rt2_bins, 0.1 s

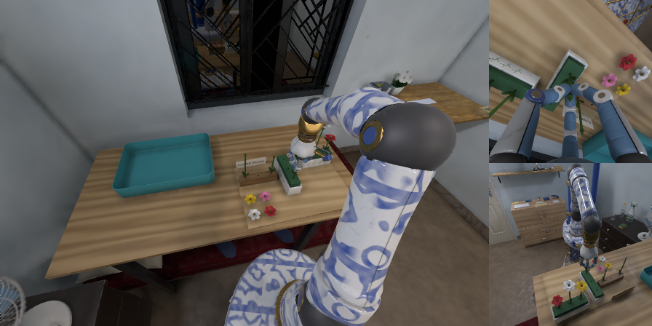R 513 -5 154, 0 0 -100, -35 94 0, 1, tips 0 -9 146, 7 4 146, -8 4 147. Base. Camera 18 158 717, 66 6 -75, 9 -100 0

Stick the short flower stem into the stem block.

0 128 127 125 128 128 128 255 128 128 128 128 128 128 128 128 128 128 128 128
